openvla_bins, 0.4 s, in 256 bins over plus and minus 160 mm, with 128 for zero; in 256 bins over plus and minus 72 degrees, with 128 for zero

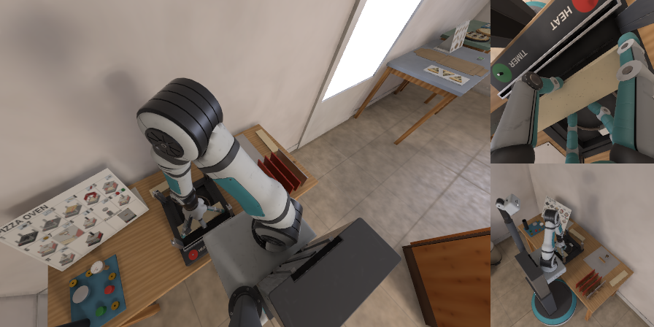R -216 264 796, 5 62 78, -55 -63 54, 57, tips 0 -37 146, 101 -34 139, 21 30 146, -21 30 146, -102 -34 138. Base. Camera 906, 0 -56 -83

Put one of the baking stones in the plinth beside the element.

128 136 139 128 128 127 68 128 128 128 128 128 128 128 128 128 128 128 128 128 128 128 128 128 128
